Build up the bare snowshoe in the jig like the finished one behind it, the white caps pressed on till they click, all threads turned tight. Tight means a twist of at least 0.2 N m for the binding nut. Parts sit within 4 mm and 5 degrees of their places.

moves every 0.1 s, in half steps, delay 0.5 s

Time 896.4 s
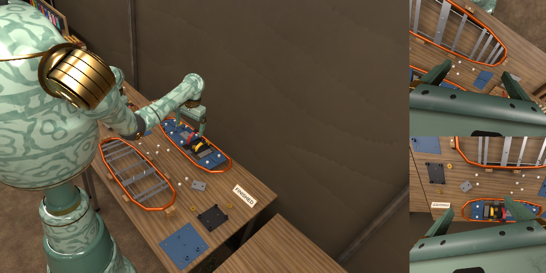C538 R504668469500600501416499554110e456632418 L420686500501600500416501554110e365643454

hold
R502498499
R509498494496498495500
R523496486493496488500
R539492480488496481500
R557484470481494473500
R572476460476490467500
R586464452468488459500e522498495
R597446446461488453500e525494498
R604426442455488447500e531494496
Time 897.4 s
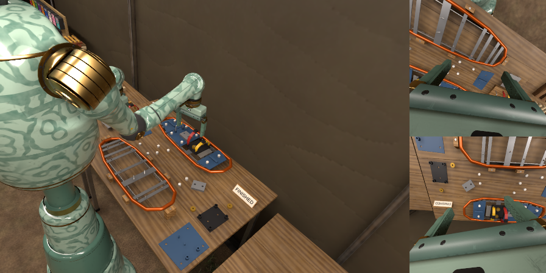C538 R507667468506600498415506552110e457632418 L420686500501600500416501554110e365643454

R609402438446488442500e536494492
R608374437438488437500
R599344440430490434500 L499498498
R581318450421492433500
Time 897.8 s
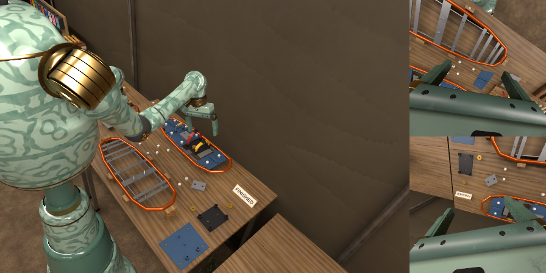C538 R524662459532593480417538542110e462632417 L420686500501600500416501554110e365643454

R557294464413498430500
R524282484407506426500
R489276509402514423500
R452282535397522423500
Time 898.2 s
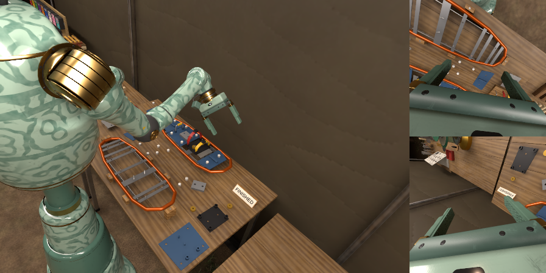C538 R547639446568556453441580511110e471630415 L420686500501600500416501554110e365643454

R415304563396532419500
R384338591394542416500
R364388616399552412500
R354444635403562406500
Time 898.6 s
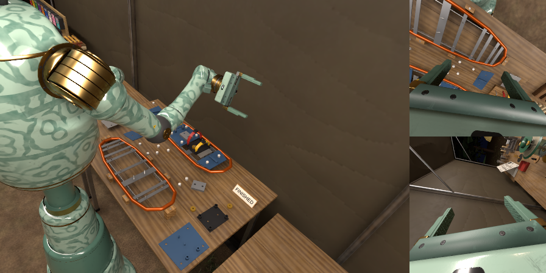C538 R556596440578480440487588454110e482627412 L420686500501600500416501554110e365643453

R362508643410566401500e551468466
R380566640418568395500e548468463
R401604622429560389500e551460462
R416610590439538387500e556446462
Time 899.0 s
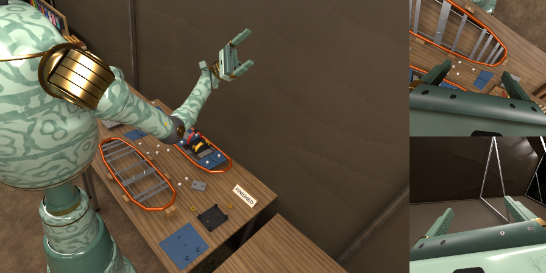C538 R537558455531410470505534406110e493622406 L420686500501600500416501554110e365643453

R431604554443516392500e557434466
R453604528445506397500e554428467
R475606508446500403500e548424474
R474598489445488412500e539420489
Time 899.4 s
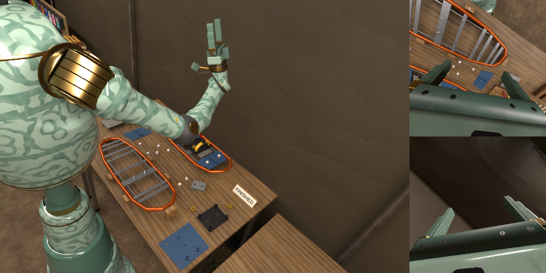C538 R509562483461413531462485409110e503615399 L420686500501600500416501554110e365643453

R465582471442476422500e530416505
R477572460441474429500
R515570453443484430500
R558564446450494430500
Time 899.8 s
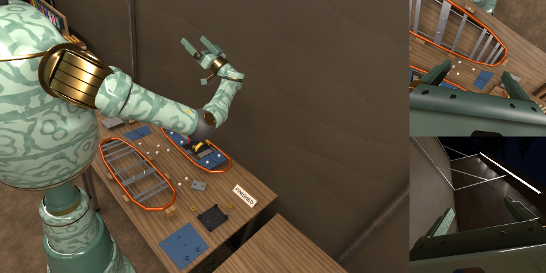C538 R496584494423479560440491420110e513601393 L420686500501600500416501554110e365643453

R586550441456500434500
R600534438459506437500
R601520440463510442500
R597506441466514449500
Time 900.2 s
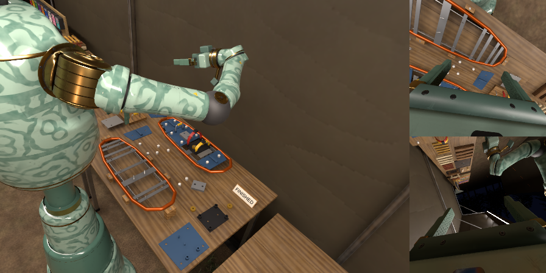C538 R492602488422547543448490415110e519584394 L420686500501600500416501554110e365643453

R590496444471514456500
R580490448476514462500
R570488454480512467500
R554488463483510474500e498470490
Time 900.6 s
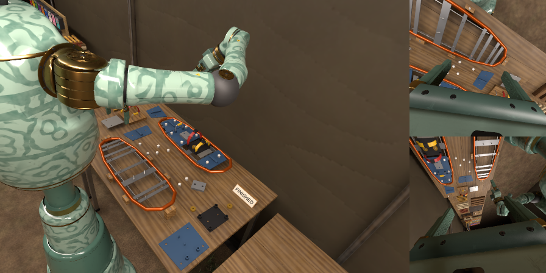C538 R511612476456587523441491420110e521571392 L420686500501600500416501554110e365643453

R540488471488508481500e499476492
R525490481493506488500e499484498
R513496488495504493500
R503498497
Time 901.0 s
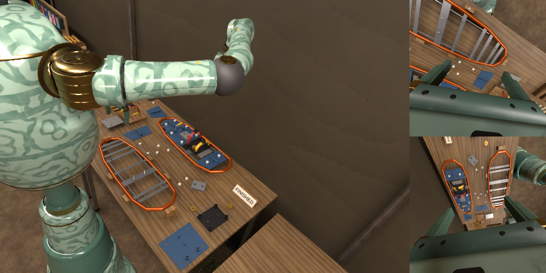C538 R530612464487599508430496428110e521563389 L420686500501600500416501554110e365643453

R500498500
hold
hold
hold
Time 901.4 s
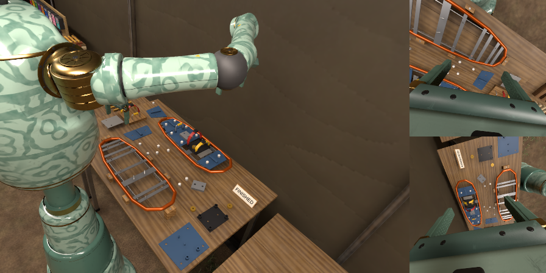C538 R538610459499600500426500433110e521560388 L420686500501600500416501554110e365643453

hold
hold
R497498499
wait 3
L503498501500502500500
L512492504499510498500
L526484511500522496500e507488527
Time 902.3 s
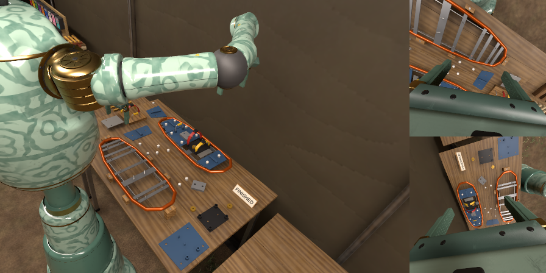C538 R538609459500600500426500433110e521559388 L420686500501600500416501554110e365643453

L540472518502536495500e510482546
L551464525502550495500e516476560
L558454530502562495500e522468571
L558444537502570495500e525456583
L554436543503576497500e524444590
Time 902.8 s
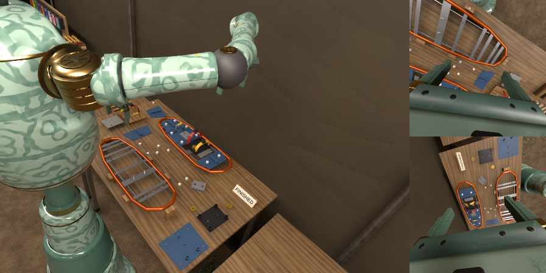C538 R538609459500600500426500433110e521559388 L422684501502600500419502558110e366642456

L543430552503580501500e523430594
L531424561504582505500e521418595
L517416569503578507500e518406592
L502410575501572508500e511398586
